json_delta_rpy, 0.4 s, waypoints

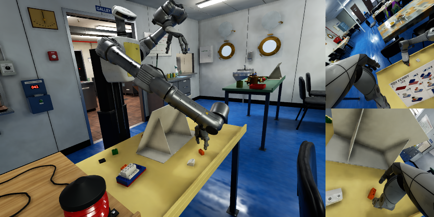R 606 -276 56, -2 3 -100, -60 80 3, 30, tips 13 19 134, 16 83 135, 7 47 80, -11 43 71. L 432 -42 542, -9 5 -99, -97 21 10, 104, tips 9 10 133, 25 -112 135, 6 -113 135, -11 -113 131. Base. Camera 683 -1054 477, -32 91 -27, 95 31 -8

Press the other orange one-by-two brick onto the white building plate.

{"right": {"position": {"x": 1.0, "y": 0.6, "z": -34.1}, "rotation": {"roll": -0.4, "pitch": 0.1, "yaw": -0.9}, "thumb": {"thumb_x": -0.1, "thumb_y": -0.6, "thumb_z": 0.1}, "index": {"index_x": 0.0, "index_y": -0.3, "index_z": 0.0}, "middle": {"middle_x": 0.0, "middle_y": 0.1, "middle_z": 0.1}, "ring": {"ring_x": 0.0, "ring_y": 0.3, "ring_z": -0.7}}, "left": {"position": {"x": 0.1, "y": 0.2, "z": 0.0}}}
